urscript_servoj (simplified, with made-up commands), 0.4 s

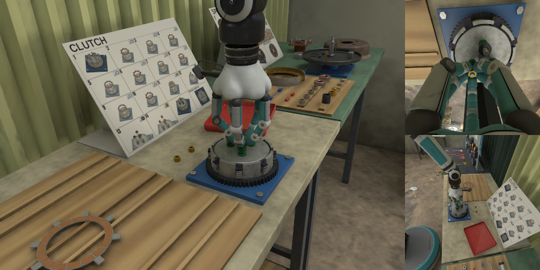R joints -1 36 110 -1 34 152, 558 4 100, 0 -1 -100, -87 -49 0, 14, tips 0 -15 146, 14 -4 147, 9 12 147, -9 12 147, -15 -5 147. Torso joints 733. Camera 331 532 398, 46 -76 -45, -87 -49 -6
servoj([-0.0092, 0.6198, 1.9242, -0.0088, 0.5976, 2.6477])
rq_move(232)
set_thumb([0.000, -0.015, 0.146])
set_index([0.014, -0.004, 0.147])
set_middle([0.009, 0.012, 0.147])
set_ring([-0.009, 0.012, 0.147])
set_little([-0.015, -0.005, 0.147])
set_torso([0.733])

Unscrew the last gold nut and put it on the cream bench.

servoj([-0.0090, 0.6230, 1.9197, -0.0049, 0.6027, 2.0885])
rq_move(255)
set_thumb([0.000, -0.008, 0.143])
set_index([0.002, -0.001, 0.141])
set_middle([0.002, 0.002, 0.141])
set_ring([-0.002, 0.003, 0.141])
set_little([-0.003, -0.001, 0.141])
